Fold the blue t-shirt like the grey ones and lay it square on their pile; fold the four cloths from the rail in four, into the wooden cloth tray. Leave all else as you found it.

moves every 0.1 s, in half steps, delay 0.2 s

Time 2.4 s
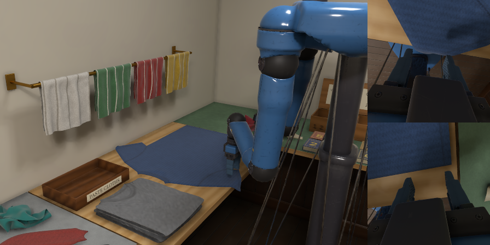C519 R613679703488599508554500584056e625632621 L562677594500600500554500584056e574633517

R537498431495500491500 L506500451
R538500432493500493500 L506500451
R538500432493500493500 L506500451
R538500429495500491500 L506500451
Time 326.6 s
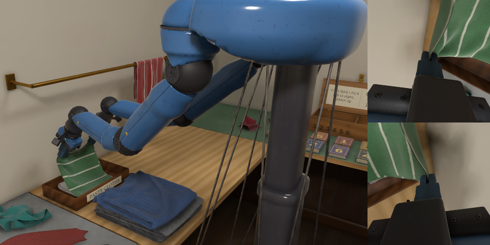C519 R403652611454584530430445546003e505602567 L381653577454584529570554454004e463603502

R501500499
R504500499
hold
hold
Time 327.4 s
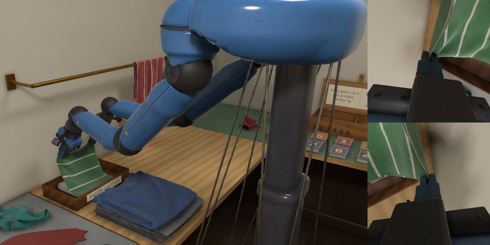C519 R404653611454584529430446546003e506603567 L381653577454584529570554454004e463603502

R513530491497500497500 L516532491497500497500
R517530489497498497500 L519532488496500496500
R519528488499498496500 L520528489
R522526485497500494500 L523524487499500496500
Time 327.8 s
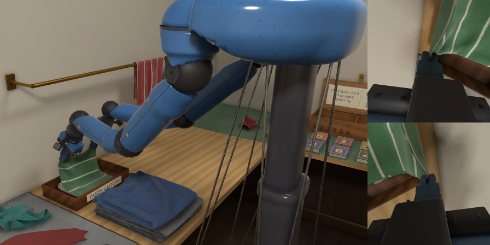C519 R405658610456585529429447546003e507604566 L383658576456585529571553454004e464605501

R525522483496500496500 L525522483497500494500
R528520483496500496500 L526522481497500494500
R529522481497500494500 L529522481496500496500
R526524481497500494500 L528524483496500496500
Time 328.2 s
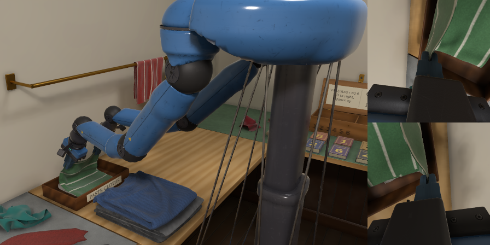C519 R410664607458587527427450547003e510607565 L388664573459587527573550453004e467608498

R525524483496500496500 L525524483497500494500
R523526484496500496500 L523526484497500494500
R523528484497500494500 L523526484496500496500
R522526485 L522526485496500496500
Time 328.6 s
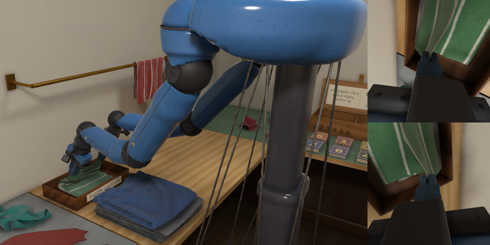C519 R416669603462589525425454548003e514611563 L394669569462589525575546452004e470612495

R523526487497500497500 L522526485499500496500
R522526485497500497500 L522528485499500496500
R522528485 L520528487
R517522489499500499500 L517522489499500499500
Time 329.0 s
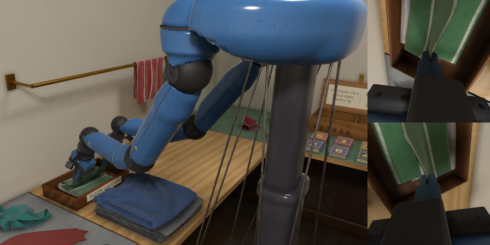C519 R421675600464590523424457549003e517614561 L399675566465591523576542451004e473614493

R513516493 L512516492499500499500
R506508497499500499500 L506506497
hold
L501500499
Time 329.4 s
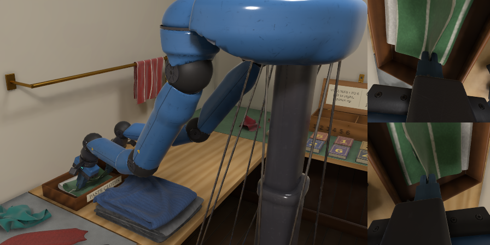C519 R425680597465591522423459549003e520616560 L402680563466591523577541451004e475616491

hold
hold
hold
hold
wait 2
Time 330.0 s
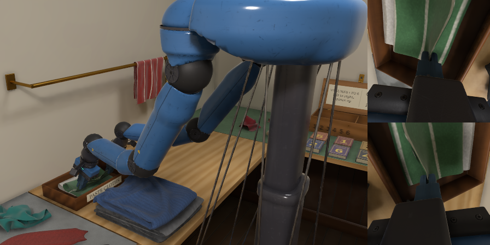C519 R425681597466591522423459549003e520616560 L403681563466591523577541451004e476616491

R503506497 L504506499
R506514495501500501500 L507514496
R506518495 L506518495501500501500
R506516495501502501500 L504516496
R504510496
L503502500
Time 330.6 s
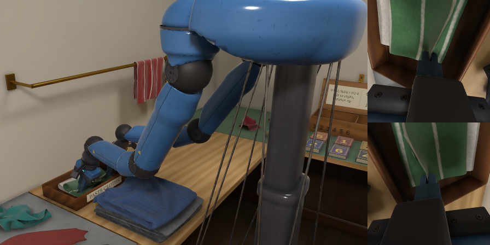C519 R425683596465591523423458549003e521616560 L404683562465591523576542451004e476617490

hold
hold
R500500500500500500512 L500498500499500501512
hold
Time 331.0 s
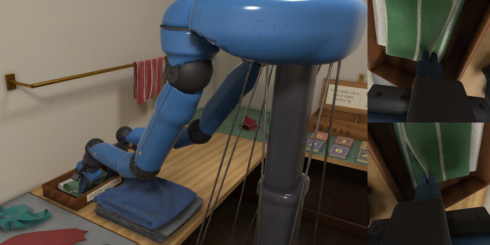C519 R426685596465591523424458549003e522617559 L404685562465591523576542451004e477617490

L500500500500500500500
hold
hold
hold
